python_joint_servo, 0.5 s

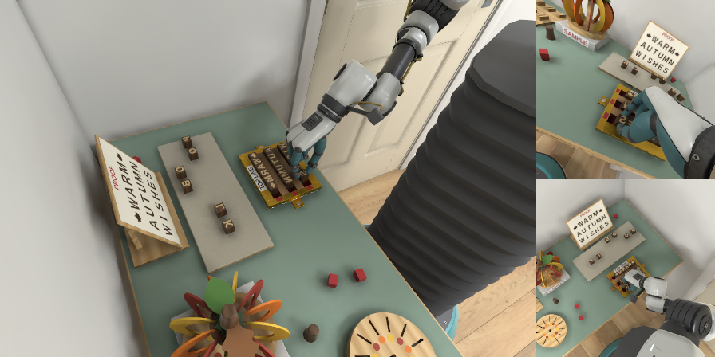R joints -39 25 117 -2 -37 48, 270 -325 36, 13 15 -98, 93 -35 7, 6, tips 15 33 124, 16 63 125, 7 45 63, -10 43 56, -22 42 51. Torso joints 438. Base. Camera 707 -90 597, -50 -38 -78, -68 73 8
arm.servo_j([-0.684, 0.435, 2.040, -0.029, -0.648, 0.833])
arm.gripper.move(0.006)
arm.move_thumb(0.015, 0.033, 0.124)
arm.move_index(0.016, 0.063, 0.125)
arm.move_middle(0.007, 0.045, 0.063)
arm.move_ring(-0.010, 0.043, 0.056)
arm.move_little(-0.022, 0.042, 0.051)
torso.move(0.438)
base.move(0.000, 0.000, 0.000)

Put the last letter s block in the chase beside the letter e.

arm.servo_j([-0.683, 0.430, 2.035, -0.031, -0.643, 0.830])
arm.gripper.move(0.000)
arm.move_thumb(0.016, 0.036, 0.123)
arm.move_index(0.016, 0.059, 0.124)
arm.move_middle(0.007, 0.044, 0.063)
arm.move_little(-0.021, 0.041, 0.051)
